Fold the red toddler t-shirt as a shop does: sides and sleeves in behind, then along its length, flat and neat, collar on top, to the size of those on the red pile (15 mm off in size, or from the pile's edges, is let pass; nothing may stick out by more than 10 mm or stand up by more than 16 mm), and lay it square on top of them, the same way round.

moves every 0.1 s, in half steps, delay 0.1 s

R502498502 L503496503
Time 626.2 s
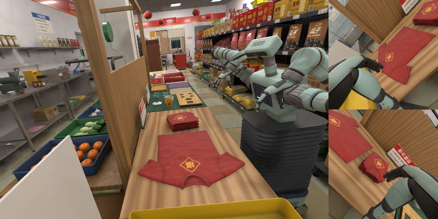C521 R587567493500600500400500497081t513490603i518589604m503590605e601517568 L597562390500600500600500503081t513510603i518411604m503410605e671562361

R503492503 L503492503
R506480501500500502500e510478500 L505480503500500502500e504482501
R506468501e520460501 L506466501e510464500
R508456502e524450501 L508456502e514448501
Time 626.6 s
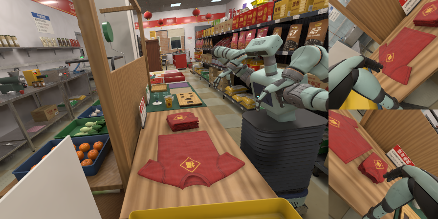C521 R587563493500600500400500497081t513490603i518589604m503590605e603512568 L597558390499600500600501503081t513510603i518411604m503410605e672558361

R505450503e522450501 L507450504e510444502
R501448504e522448501 L503446503e508442502
R502454502e520450501 L502450502e510442502
R502460502e515456499 L502460502e512450501
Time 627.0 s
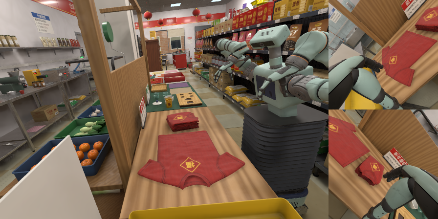C521 R588552493500600500400500497081t513490603i518589604m503590605e609501569 L598548390499600500600501503081t513510603i518411604m503410605e674546361

R502458502500500502500e515456499 L502458502500500502500e512448501
R502456502e515454499 L502456502e512446503
R502456502e515454499 L502456502e510444502
R502458502e515454499 L502456502e510444502
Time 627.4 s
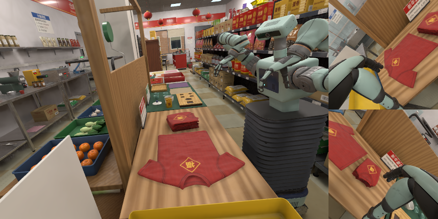C521 R588543493499600500400499497081t513490603i518589604m503590605e613490569 L598539390499600500600501503081t513510603i518411604m503410605e677534362

R500458502e513456499 L502456502500500500500e510446502
R500456502e513456499 L502456502e508444502
R502458502e513456499 L502456502e508444502
R502458502e513456497 L502456502500500500500e507446504
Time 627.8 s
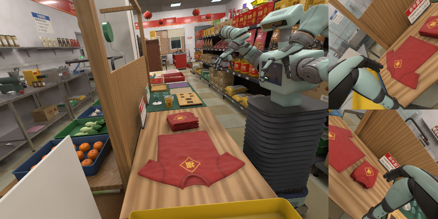C521 R588533493499600500400499497081t513490603i518589604m503590605e616480568 L598529390499600500600501503081t513510603i518411604m503410605e679522362

R500462502e511460498 L500460502e505448503
R499462504500500498500e509460498 L500462502e503452503
R499462504e509458498 L500462502e506452501
R502470502e507460497 L502470502500500500500e508452502
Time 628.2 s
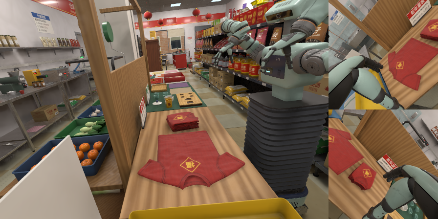C521 R587526493500600500400500497081t513490603i518589604m503590605e618471568 L597522390499600500600501503081t513510603i518411604m503410605e680511363

R502484502e503474497 L502482502e504470501
Re500492498 Le498492500
R500498502 L500496502500500500500
hold
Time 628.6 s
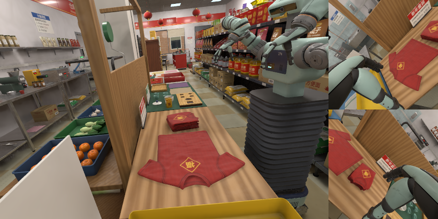C521 R587525493500600500400500497081t513490603i518589604m503590605e619468568 L597520390500600500600500503081t513510603i518411604m503410605e681507363

hold
hold
B500501500
B503507500
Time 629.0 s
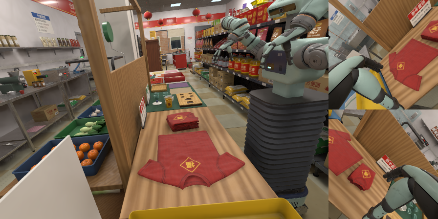C521 R587524493500600500400500497081t513490603i518589604m503590605e619468568 L597520390500600500600500503081t513510603i518411604m503410605e681507363

L503496503 B507516500
B512527500
R496500489500500498500 B516536500
B519545500
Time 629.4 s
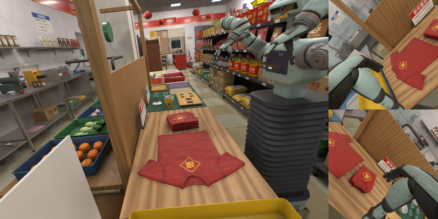C521 R583524484500600500400500497081t513490603i518589604m503590605e614468556 L593519381500600500600500503081t513510603i518411604m503410605e676507352

R498498489 B522551501
B524556501
B525559500
B526560500
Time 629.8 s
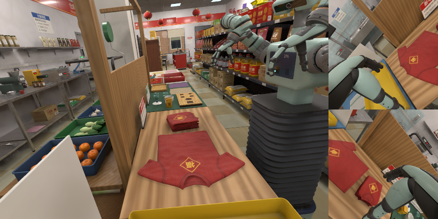C521 R573524457501600500400501497081t513490603i518589604m503590605e605468532 L583520355500600500600500504081t513510603i518411604m503410605e667507327

B526559500
B525557500
B523553500
B520547501
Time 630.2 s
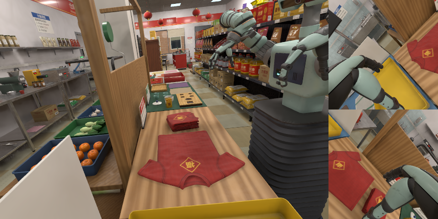C521 R563525431501600500400501497081t513490603i518589604m503590605e595468507 L573520329500600501600500504081t513510603i518411604m503410605e657507302

B517539501
B513531500
B509521500
B505511500
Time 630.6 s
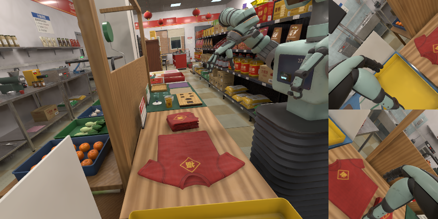C521 R557524417501600500400501497081t513490603i518589604m503590605e589468493 L567520314500600501600500504081t513510603i518411604m503410605e652507288

hold
hold
R503496505
hold
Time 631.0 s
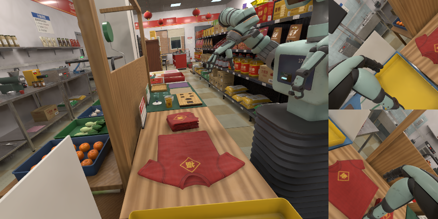C521 R558524418501600500400501497081t513490603i518589604m503590605e589468492 L567519315500600500600500504081t513510603i518411604m503410605e651507287

hold
hold
hold
hold
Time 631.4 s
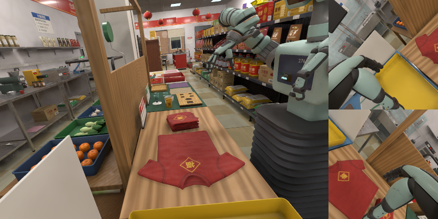C521 R557524416501600500400501497081t513490603i518589604m503590605e589468492 L567520314500600501600500504081t513510603i518411604m503410605e651507287

hold
R503498503498500500500
R507504495493502494500
R514514485487504487500e492510500
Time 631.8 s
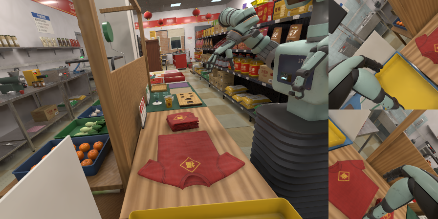C521 R558525416504600496400504497081t513490603i518589604m503590605e588469492 L567520314500600500600500504081t513510603i518411604m503410605e651507287

R522524474476506478500e489514504 L502498500
R533528464464510469500e482524508
R545530457454516459500e476534513
R553526449445522446500e474542515
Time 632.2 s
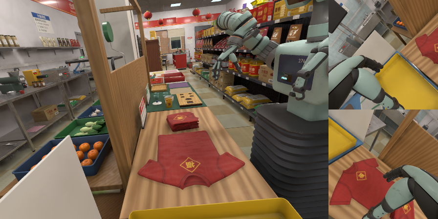C521 R567532406528590467405530502081t513490603i518589604m503590605e585473493 L567520314500600500600500504081t513510603i518411604m503410605e651507287

R559516440438530432500e471550518
R560500434433540417500e469558520
R554480432430552402500e470564522
R539458439429560387500e471574526
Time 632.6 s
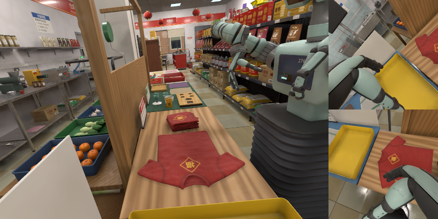C521 R578530391550544425436577502081t513490603i518589604m503590605e579485497 L567520314500600500600500504081t513510603i518411604m503410605e651507287

R514440450431568373500e475578529
R479428466434574360500e479584530
R443432489436576348500e484588535
R409450514438576340500
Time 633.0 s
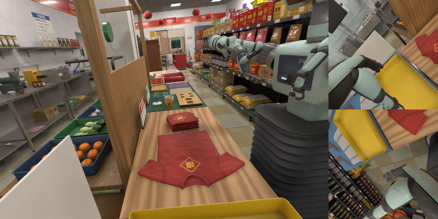C521 R573514382501466406526591468081t513490603i518589604m503590605e574501503 L567520314500600501600500504081t513510603i518411604m503410605e651508287

R380480538438576334500
R366522564436576331500e502598535
R367562587437576336500
R382596602438578342500e515586532
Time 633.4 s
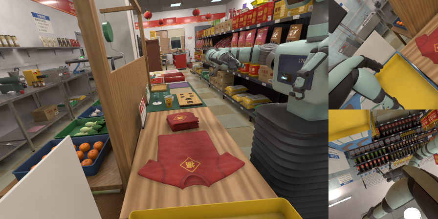C521 R542519395416489447554498416081t513490603i518589604m503590605e575521511 L567520314500600501600500504081t513510603i518411604m503410605e652507287

R406628614440580351500e521584532
R440646620443582366500e526580529
R473652617450584380500e529572527
R501650613459582394500e531564526
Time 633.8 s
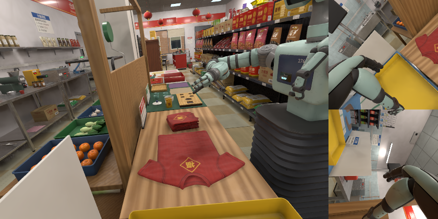C521 R527552421426566487465446423081t513490603i518589604m503590605e580537518 L567520314500600500600500504081t513510603i518411604m503410605e652508287

R525638606468578408500e532558522
R540620595477572423500e530550519
R549600583484564435500
R549582571490556446500
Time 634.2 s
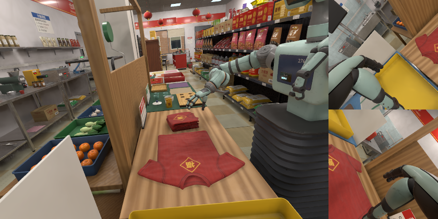C521 R536580442473596498409474467081t513490603i518589604m503590605e587548523 L567520314500600500600500504081t513510603i518411604m503410605e652508287

R548564558495546458500e522530509
R541548546499536469500e519524506
R531532534501526480500e513516505
R520516519501514488500e506508501
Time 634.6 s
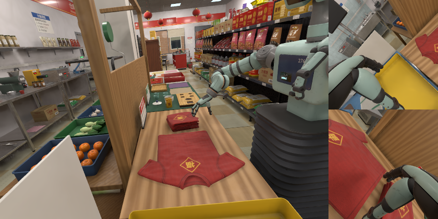C521 R545592452497600500400497494081t513490603i518589604m503590605e592553525 L567520314500600500600500504081t513510603i518411604m503410605e652507287

R508504508501506494500e502504500
hold
hold
hold
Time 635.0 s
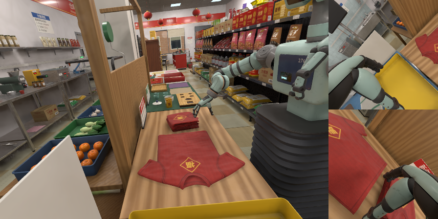C521 R546592452500600500400500497081t513490603i518589604m503590605e592554525 L567520314500600500600500504081t513510603i518411604m503410605e652507287

hold
hold
R503496503
hold
R503496503
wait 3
L502500500500498500500
L502514492500494498500
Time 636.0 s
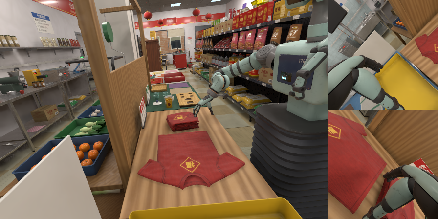C521 R547592453500600500400500497081t513490603i518589604m503590605e592554525 L567520314500600500600500504081t513510603i518411604m503410605e652507287

L502534484501490496500e499522496
L499556477502484492500e495536493
L498578473502480490500e494550492
L497600477503478488500e494560492
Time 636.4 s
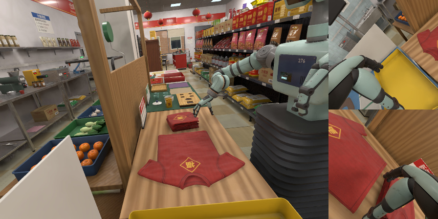C521 R547592453500600500400500497081t513490603i518589604m503590605e592554525 L567530310504600502599496513081t513510603i518411604m503410605e651515285

L496616491503478486500e483572494
L493628511501478486500e473582500
L490634537501484488500e461592508
L485632566500490490500e454590514
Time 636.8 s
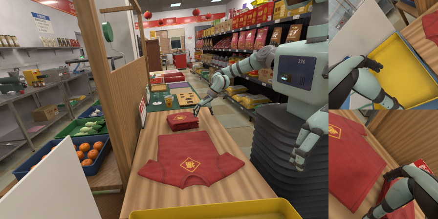C521 R546592453500600500400500497081t513490603i518589604m503590605e592554525 L565557309514599505594485529081t513510603i518411604m503410605e646533285

L484628595500496492500e441590523
L485614620497504495500e431586533
L487596639496510501500e425580542
L494576651496516507500e423570550
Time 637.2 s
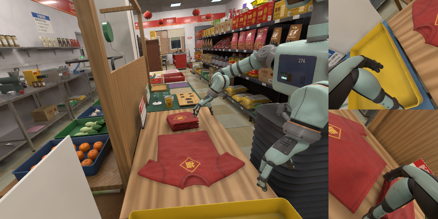C521 R546592453500600500400500497081t513490603i518589604m503590605e592554525 L562584331519598504593480530081t513510603i518411604m503410605e631551292

L502554652499520512500e426556553
L509536648501520515500e428544555
R502496500 L517522633500520516500e434532555
L521512616501520515500e444522549
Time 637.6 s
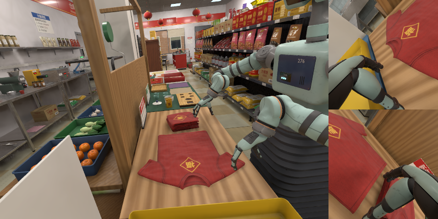C521 R546592453500600500400500497081t513490603i518589604m503590605e592554525 L561596363511599499598490517081t513510603i518411604m503410605e615561304

L522504593503518513500e456514541
L521500570504516511500e468510532
L514500544503510507500e479506520
L508498520e490500510
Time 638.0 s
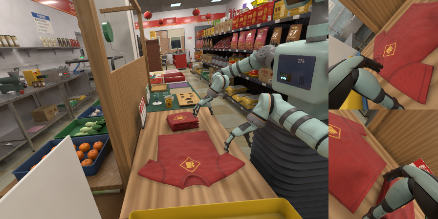C521 R546592453500600500400500497081t513490603i518589604m503590605e592554525 L565597382501600499600499505081t513510603i518411604m503410605e607564312

L505498505502502500500
hold
hold
hold
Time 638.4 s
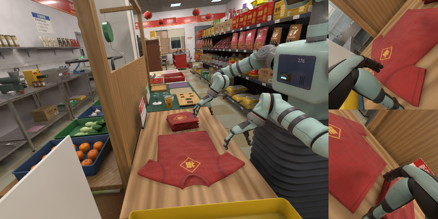C521 R546592453500600500400500497081t513490603i518589604m503590605e592554525 L565598383500600500600500503081t513510603i518411604m503410605e607563312

L502496500
Rt500502501i500498501m500498500 Lt500498501i500502501m500502500
R502502500t500507501i500493501m500492500 L502502500t500493501i500507501m500508500
R502508500t500511501i500489501m500488500 L504506501t500489501i500511501m500512500
R502516500t500512500i500488500m500488500 L506512499t500488500i500512500m500512500
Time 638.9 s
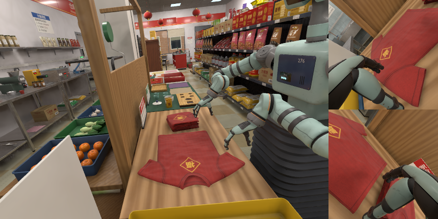C521 R546593453500600500400500497073t513496605i518582606m503582605e592554525 L566598383500600500600500503073t513504605i518418606m503418605e608564312

R504524499t500512500i500489500m500488500 L508518500t500488500i500511500m500512500
R504528499t500512500i500489500m500488500 L508522502t500488500i500511500m500512500
R502530500t500514500i500488500m500488500 L508522502t500486500i500512500m500512500
R502532500t500511500i500489500m500489500 L508524502t500489500i500511500m500511500
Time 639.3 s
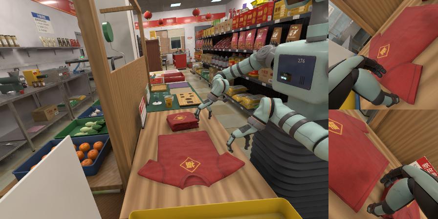C521 R547600453500600500400500497044t513511605i518567606m503567605e594558525 L567604384500600500600500503044t513489605i518433606m504433605e610566312

R502532498t500510499i500495499m500497499 L508524500500500502500t500490499i500505499m500503499
R502532500t500499500i500498500m500499500 L508524500t500501500i500502500m500501500
R502532500t500499500i500499500m500499500 L508526500t500501500i500501500m500501500
R502532498t501514497i500489498m500493499 L508524502t501486497i500511498m500506499
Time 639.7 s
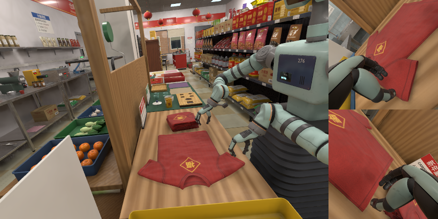C521 R546608453500600500400500497033t513516604i518562605m504563605e596562524 L568610384500600500600500503033t513483604i518438605m504437605e613569312

R502532498t500501500i500499500m500499500 L508524502t500499500i500501500m500501500
R502530500t500506499i500496499m500498499 L506522501t500494499i500504499m500502499
R502526500t499494501i500504501m500501501 L506518501t499506501i500496501m500499501e500504502
R502520500 L506514501e500502502
